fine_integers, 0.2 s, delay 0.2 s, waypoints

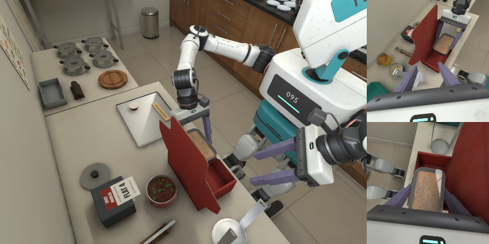R 489 -64 133, -2 46 -89, 100 3 0, 100. L 456 152 294, 38 -43 -82, -75 -66 0, 70. Base. Camera 787 275 778, -37 -55 -75, -87 50 6
48864,-6375,13307,-19148,-19809,-4663,10008,45595,15162,29390,25338,-11443,7997,7013,0,0,0

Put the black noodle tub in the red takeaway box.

49022,-1292,13404,-19055,-19825,-4758,9600,45583,15176,29364,25330,-11439,8005,7013,25,1,1
